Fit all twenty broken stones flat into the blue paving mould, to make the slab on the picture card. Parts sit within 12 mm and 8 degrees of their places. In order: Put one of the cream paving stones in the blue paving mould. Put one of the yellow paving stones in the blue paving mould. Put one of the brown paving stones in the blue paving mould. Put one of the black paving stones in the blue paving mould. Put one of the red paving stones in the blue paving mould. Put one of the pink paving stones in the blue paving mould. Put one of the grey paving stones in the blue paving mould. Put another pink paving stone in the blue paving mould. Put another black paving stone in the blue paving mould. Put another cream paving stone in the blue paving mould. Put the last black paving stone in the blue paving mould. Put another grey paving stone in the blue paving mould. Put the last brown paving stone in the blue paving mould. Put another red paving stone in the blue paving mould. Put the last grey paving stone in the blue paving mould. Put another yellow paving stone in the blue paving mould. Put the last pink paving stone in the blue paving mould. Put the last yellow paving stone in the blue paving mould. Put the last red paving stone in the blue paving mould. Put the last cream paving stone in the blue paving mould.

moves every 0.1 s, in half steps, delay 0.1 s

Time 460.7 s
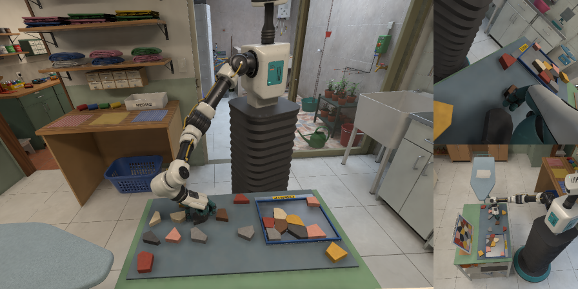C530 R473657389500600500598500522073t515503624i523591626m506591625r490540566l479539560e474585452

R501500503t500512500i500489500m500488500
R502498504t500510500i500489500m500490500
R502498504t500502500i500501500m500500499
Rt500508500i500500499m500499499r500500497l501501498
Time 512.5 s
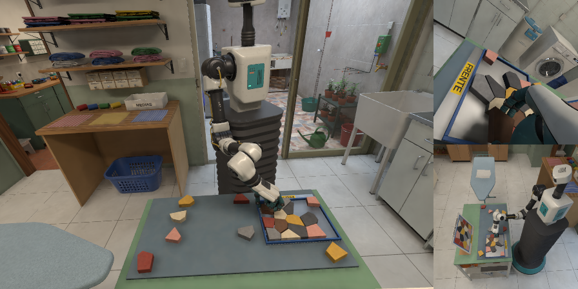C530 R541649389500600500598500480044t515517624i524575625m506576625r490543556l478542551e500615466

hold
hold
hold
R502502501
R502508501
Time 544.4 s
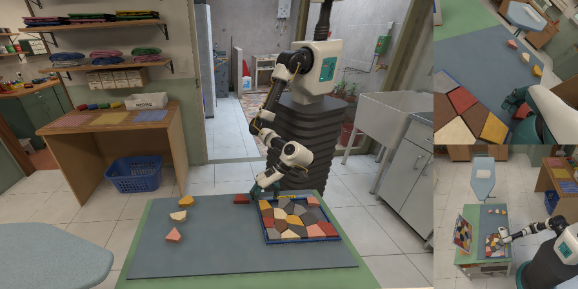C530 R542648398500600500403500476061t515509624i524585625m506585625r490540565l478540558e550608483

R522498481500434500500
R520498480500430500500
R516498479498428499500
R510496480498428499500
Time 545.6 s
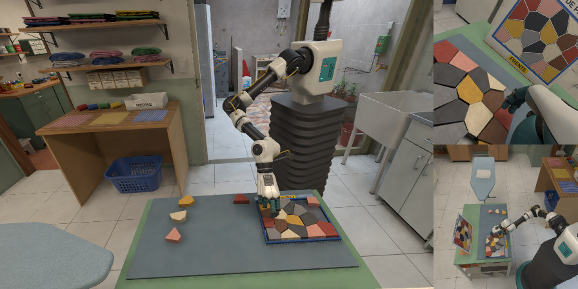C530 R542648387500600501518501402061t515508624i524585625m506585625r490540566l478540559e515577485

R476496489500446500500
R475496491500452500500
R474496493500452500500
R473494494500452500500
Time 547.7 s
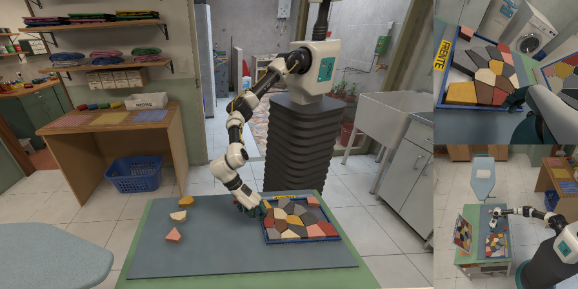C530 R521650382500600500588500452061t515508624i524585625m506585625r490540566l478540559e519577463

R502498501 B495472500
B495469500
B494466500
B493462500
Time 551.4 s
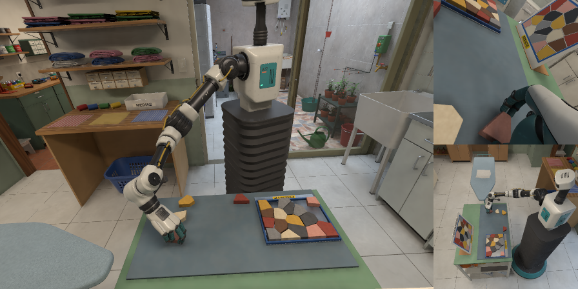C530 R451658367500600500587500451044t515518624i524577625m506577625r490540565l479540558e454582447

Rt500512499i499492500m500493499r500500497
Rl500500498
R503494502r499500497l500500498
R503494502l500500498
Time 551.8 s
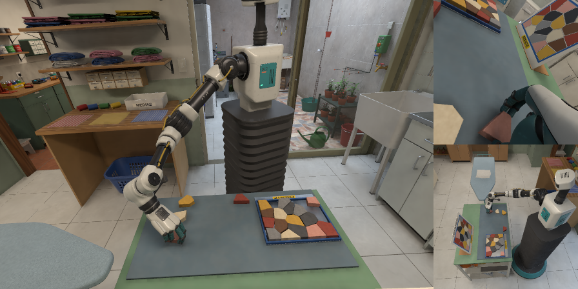C530 R451658367500600500587500451043t515518625i523576626m506576625r491540561l479540555e454582447

Rt501513498r500500497l500501498
hold
Ri500494499r500501497l500501498
hold
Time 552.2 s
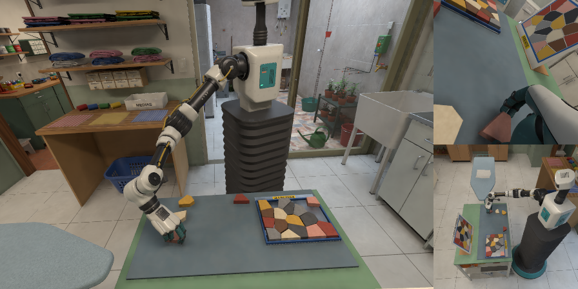C530 R451658367500600500587500451043t515518625i524576626m506576625r490540558l479541553e454582447

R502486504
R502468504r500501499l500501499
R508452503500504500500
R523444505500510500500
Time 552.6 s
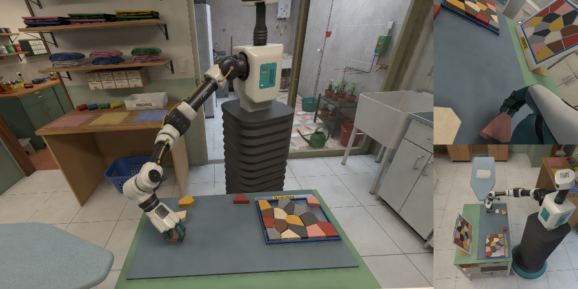C530 R452653367500600500587500450043t515518625i524576626m506576625r490542556l478542551e450579449

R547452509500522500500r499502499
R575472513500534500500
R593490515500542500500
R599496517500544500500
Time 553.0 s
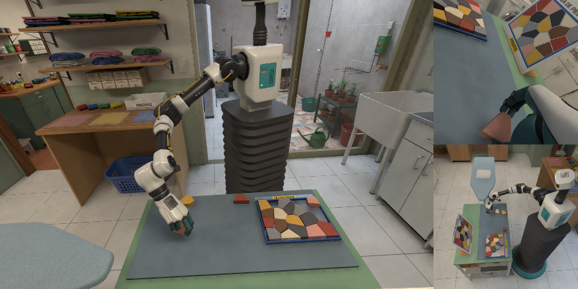C530 R465647369499600500574501433033t515524624i524573625m506572624r490543556l478542551e441574459

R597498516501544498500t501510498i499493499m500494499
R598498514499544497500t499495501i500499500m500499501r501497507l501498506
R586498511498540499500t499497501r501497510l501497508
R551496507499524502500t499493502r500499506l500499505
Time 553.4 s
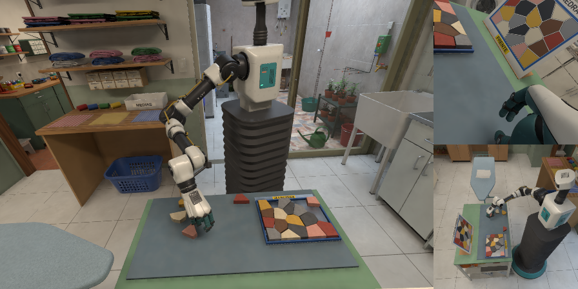C530 R484648372500600500551500414026t515527623i523569625m506569625r490540562l479540556e447586468

Rr500500502l500500502
Rr500500502l500500502
Rr500500502l500500501
R497498501500498500500t500488500i500512500m500512500r500500502l500500501
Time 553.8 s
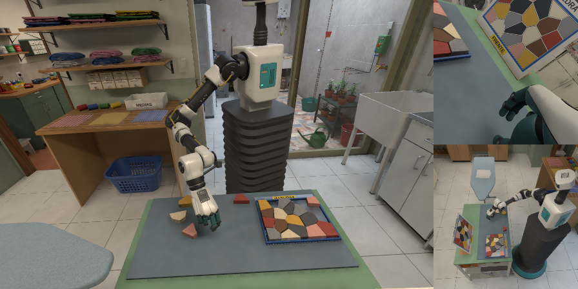C530 R486647372500600500547500412030t515524624i523569625m506569625r490540565l478539559e449589469

R487498501500492500500t500484500i500516500m500516500
R467500500500482500500i500514500l501499501
R442500498500472500500
R428504496500468500500
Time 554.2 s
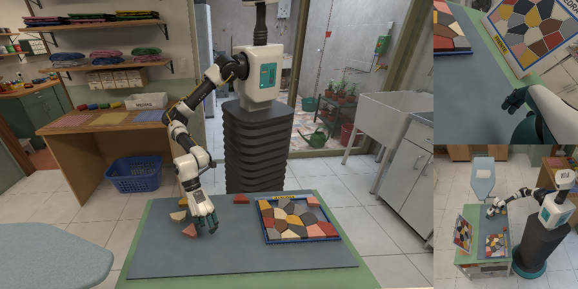C530 R479648372500600500558501418061t515509625i524585625m506585625r490540566l479539560e443581466

R428508496500468500500
R443510499498472499500
R464508500498480499500
R484506502500490500500
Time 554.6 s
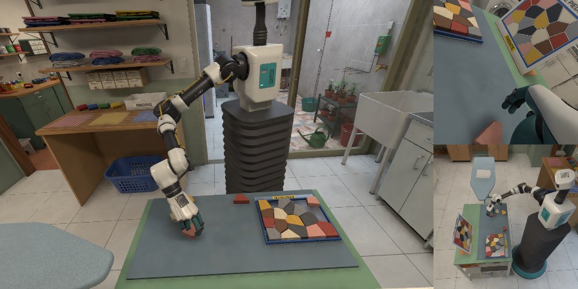C530 R466650371500600500572500431062t515509624i524585625m506585625r490540566l479539560e441574462

hold
R502498501
hold
hold
hold
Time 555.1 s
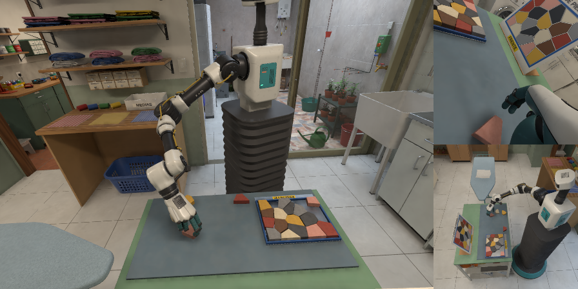C530 R466651371500600500573500432062t515509624i524585625m506585625r490540566l479539560e441575461

hold
R502498501
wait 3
R504508501
R504518501
R504522501
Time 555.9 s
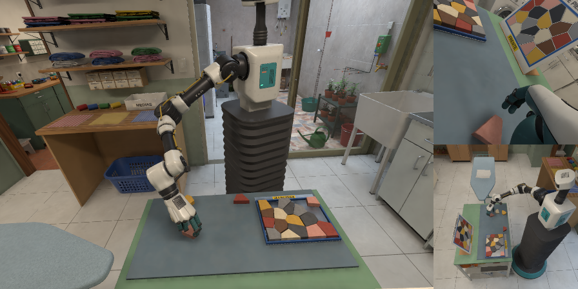C530 R466653371500600500573500432062t515509624i524585625m506585625r490540566l479539560e443578461

R502520501500500500500
R503516502
R503512502t500507500i500493500m500494500
R502506501t500513500i500487500m500488500
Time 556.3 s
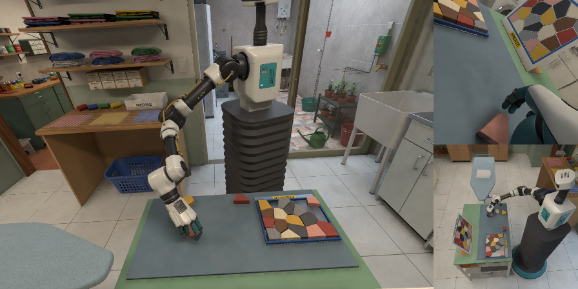C530 R466657371500600500573500432062t515509624i524585625m506585625r490540566l479539560e445581461

R502502501t500513500i500488500m500488500
Rt500502500i500497500m500496500
Rt501503499m500501500r500500499l500500499
Rt501509498i499497499m500499499r500500497l500500497
Rt501513498i499495500m500497499l501500497
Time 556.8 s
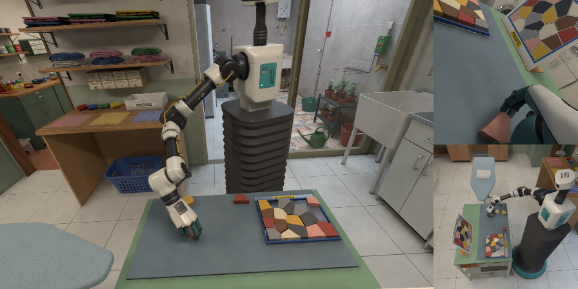C530 R466658371500600500573500432045t515516624i524577625m506577625r490540566l479539559e446582461

Rt501511499m500496499r500500497
R502488501t501512498i500492499m500493498r500500497l501501497
R502470501t501512498m500493499
R509454501502504501500i500491499r500500497
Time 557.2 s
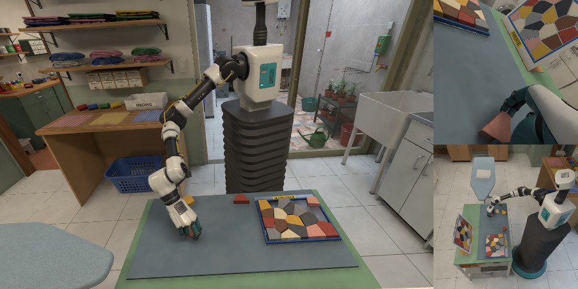C530 R466657372500600500573500432043t515518624i524576625m506576625r490540562l479539556e444580462

R522444503500510500500t501513498i499492499r500500497l500500498
R544454505500520500500
R571474508500532500500r500501497l500500498
R592490510500540500500
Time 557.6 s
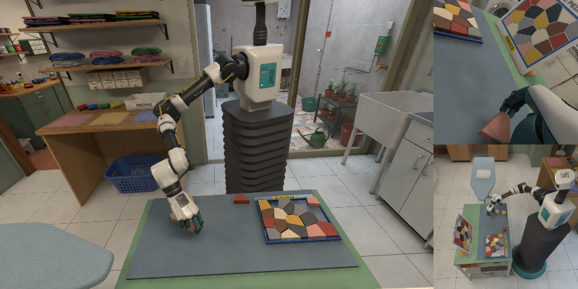C530 R472648372500600500566500425042t515518624i524576626m506575625r491540559l479540553e441576464

R602496509500544500500
R604496508500546500500r499501499l500501499
R603496507500548500500
R603496507499548502500
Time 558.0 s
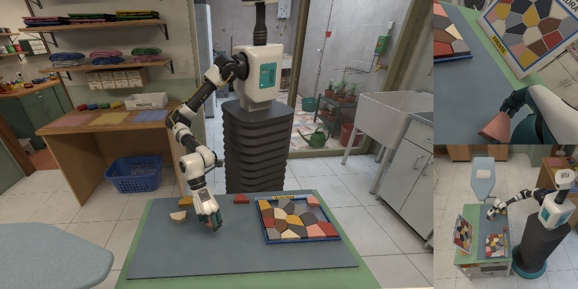C530 R492648374501600501539500408042t515518624i524576626m506575625r490541557l479540552e458599472

R595496507499544502500r500501499l500501499
R584496507499538502500
R561502506500528500500
R534506503502516501500
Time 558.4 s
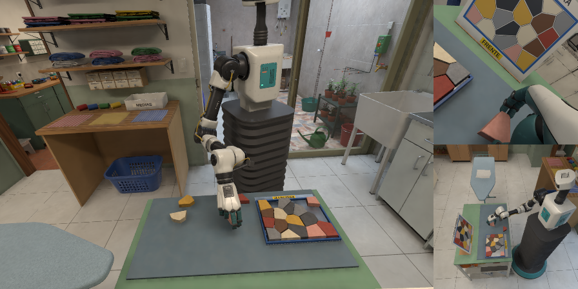C530 R510647375501600500510500401042t515518624i524576626m506575625r490542556l478542551e487614476

R515504503
hold
hold
hold
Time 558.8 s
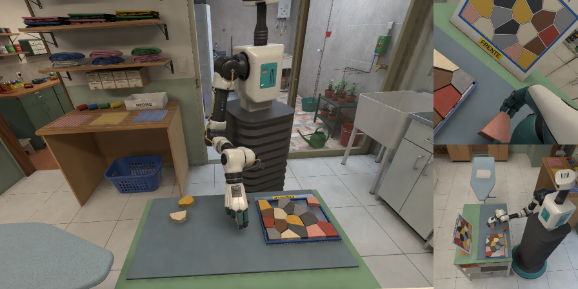C530 R513649376501600501506501400042t515518624i524576626m506575625r490542556l478542551e491615476

hold
B499503500
B497511500
B494522500
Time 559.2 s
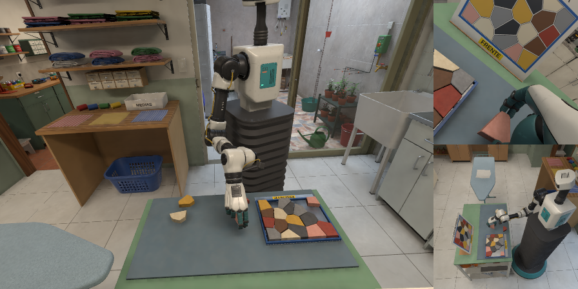C530 R514649376501600501506501400042t515518624i524576626m506575625r490542556l478542551e493615477

B491532501
B489541501
B487548501
B486551501
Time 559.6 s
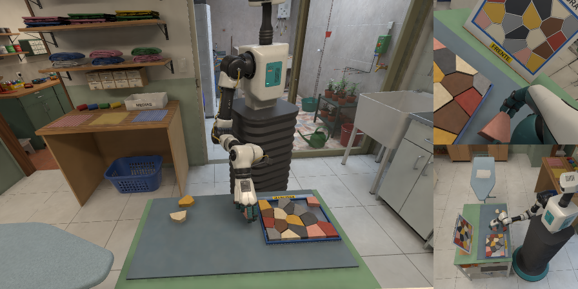C530 R527648385500600501506500400042t515518624i524576626m506575625r490542556l478542551e508615487

B486549501
B488545500
R495500497 B490539500
B492530501
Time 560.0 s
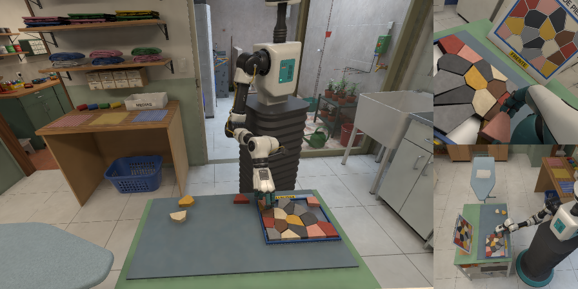C530 R544648399500600500506500400042t515518624i524576626m506575625r490542556l478542551e522615499

B494519501
B497509500
hold
hold
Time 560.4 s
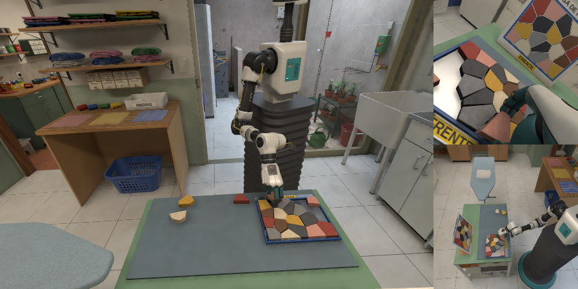C530 R550648403500600500506500400042t515518624i524576626m506575625r490542556l478542551e527615502

hold
hold
hold
hold
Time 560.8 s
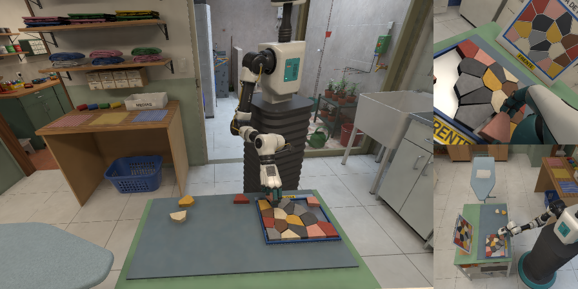C530 R549649402500600501506501400042t515518624i524576626m506575625r490542556l478542551e527615502

Rt503513498r500501500
hold
hold
hold
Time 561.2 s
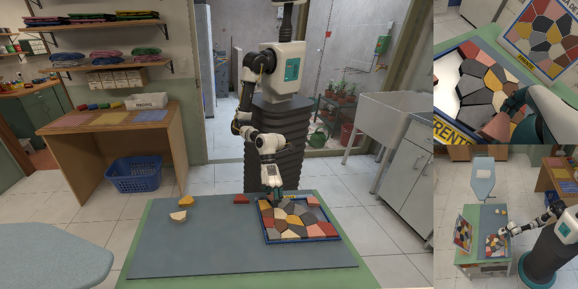C530 R550648402500600500506500400042t516518624i524576626m506575625r490543556l478542551e527615502

R501504503500502500500
R499512504497504501500t500513498
R499516502
R501516498
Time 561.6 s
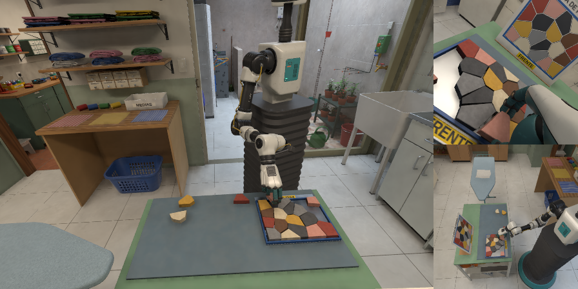C530 R549651403500600499505499400042t516518624i524576626m506575625r490543556l478542551e527615504

R503512492
R501510491497500501500
R499508497486502500500
R500506507472502499500
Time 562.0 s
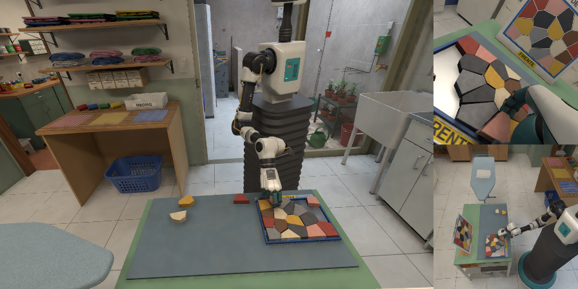C530 R549653401500600498504498400042t515518624i524576626m506575625r490543556l478542551e528616504

R503506514469500499500
R501504513474498500500t501510499i499494499m500496499
R502504508484500499500t500503500i500498500m500499500
R502502501t500499500i500501500m500501500
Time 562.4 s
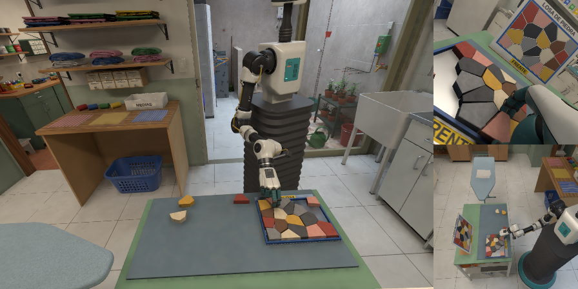C530 R549655402501598479504479402043t515518624i524576626m506575625r490543556l478542551e527616514

R503502499500500500500t500497500i500503500m500503500
Rt500495500i500505500m500505500
Rt500494500i500506500m500506500r500498503l500499504
Rt500494500i500504500m500506500r500497504l500499503
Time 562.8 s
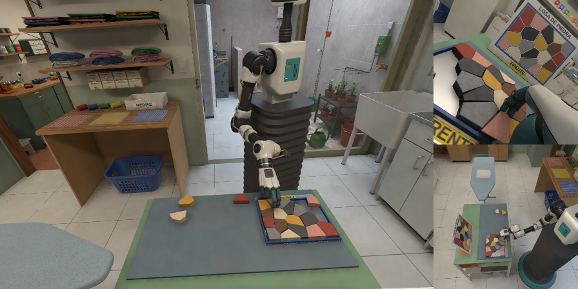C530 R549656402501598478504478403050t515514624i524580626m506579625r490543556l478542551e528616514

Ri499501500m500503500r500499505l501498506
Rt500499500r500499503l500500503
Rt500501500m500499500l500500503
R501486498504500501500r500500502l500500502
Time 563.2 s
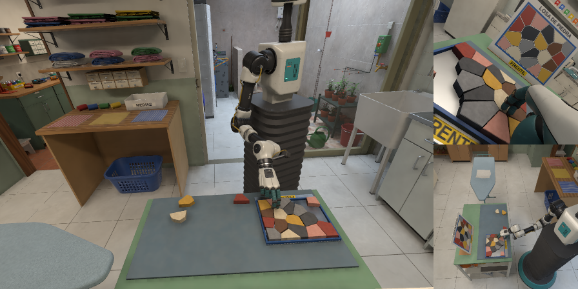C530 R549656402501598478504478403058t515510624i524582626m506583625r490541561l478540556e528616514

R501468498512500500500r500500502
R497456498514504500500t500496500i500505500m500504500
R486458500516512501500r500500502l500500501
R466470501516526501500m500504500r500500502
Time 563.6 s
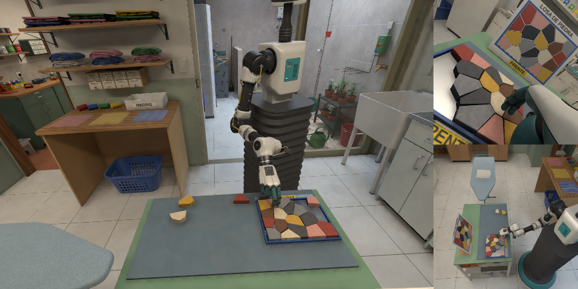C530 R548650402501599485502485401060t515509624i523585626m506584625r490540563l478540558e526615509

R443484503516542498500
R423494505514556497500r500500502
R410498506514562497500l501499501
R405498507511568498500
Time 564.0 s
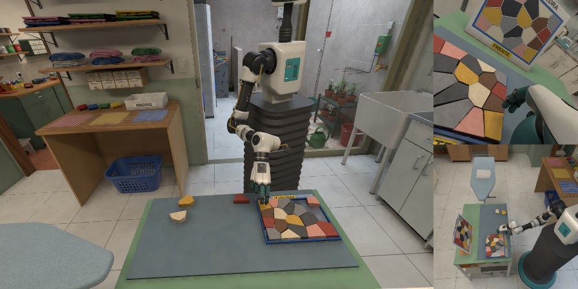C530 R535647403500600496471496405065t515507624i523587626m506587625r490540566l478540559e518613504

R404498509506570499500
R404496509502570501500
R404496509502570501500
R404498509502570501500
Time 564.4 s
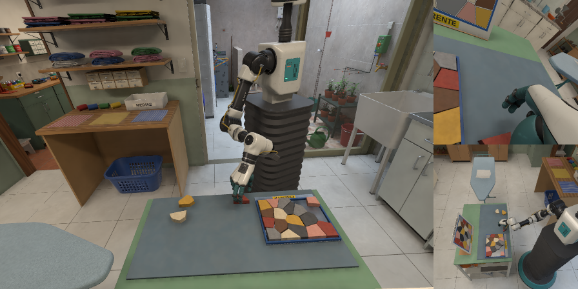C530 R515647405501600500429500430065t515507624i523587626m506587625r490540566l479539560e509608500

R402498510502570501500
R402498510502570501500
R404496509501570503500
R404496509501568503500
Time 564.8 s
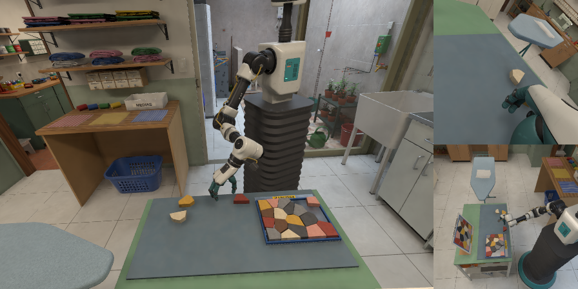C530 R494648407501600500404501473065t515507624i523587626m506587625r490540566l479539560e501602493

R404496509500568500500
R405498510500568500500
R402498510500570500500
R411500509502566501500
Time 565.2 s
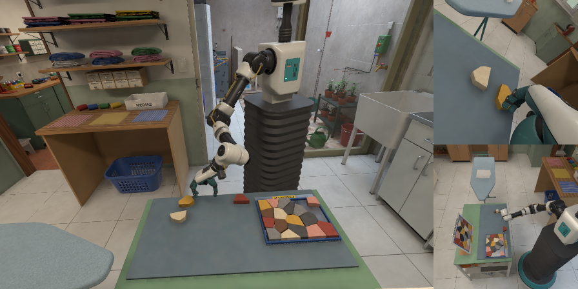C530 R474648409501600500402501522065t515507624i523587626m506587625r490540566l479539560e496595484

R421506508502558501500
R443510506501542503500
R465510506499526502500
R483506504499514502500
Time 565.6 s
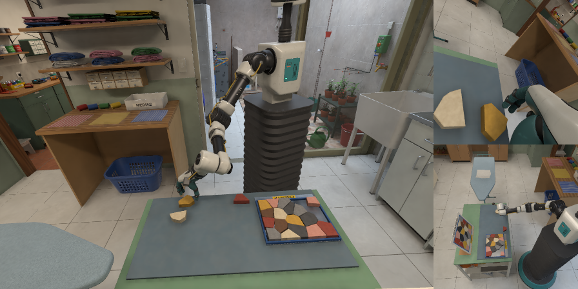C530 R459650410500600500417500556065t515507624i523587626m506587625r490540566l479539560e498591475

R495502504
hold
hold
hold
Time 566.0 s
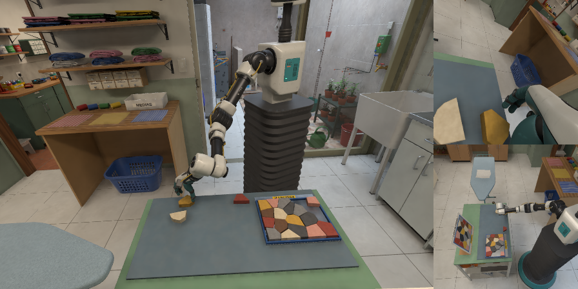C530 R457651410500600500420500559065t515507624i523587626m506587625r490540566l479539560e499591474

R501506503
R499516504
R502522504
R502520504
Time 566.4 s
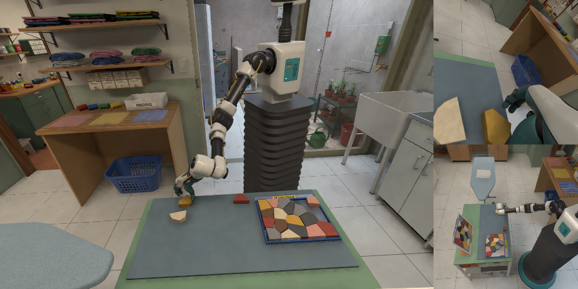C530 R457654411500600500419500559065t515507624i523587626m506587625r490540566l479539560e500592473

R503516502
R502508501t500506500i500495500m500494500
R502504501t500512500i500489500m500488500
R502502504t500512500i500489500m500488500
